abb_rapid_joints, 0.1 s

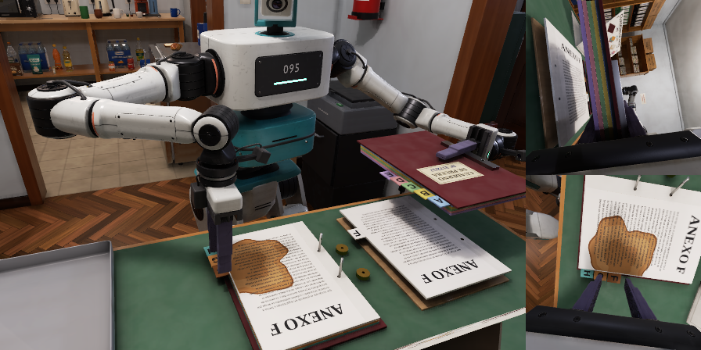R joints 89 70 -88 116 -90 92 -33, 398 -329 57, 0 -1 -100, 98 -19 1, 52. L joints 32 49 -25 77 144 -84 5, 479 197 155, 0 -100 1, 0 1 100, 37. Torso joints 326. Base. Camera 907 -564 536, -74 48 -48, 53 85 2
T_ROB_R: MoveAbsJ [89.2,70.4,-88.0,116.2,-90.4,91.6,-33.2], vmax, fine, tool0;
T_ROB_R: g_MoveTo 52.3;
T_ROB_L: MoveAbsJ [32.2,49.1,-25.3,77.0,143.8,-83.9,4.7], vmax, fine, tool0;
T_ROB_L: g_MoveTo 36.7;
Set_torso [326.2];
Set_base [0.0,0.0,0.0];

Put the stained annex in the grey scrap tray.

T_ROB_R: MoveAbsJ [87.4,71.0,-88.6,116.0,-91.7,89.1,-33.9], vmax, fine, tool0;
T_ROB_L: MoveAbsJ [31.9,49.0,-25.0,77.2,144.5,-83.8,4.6], vmax, fine, tool0;
T_ROB_L: g_MoveTo 0.2;
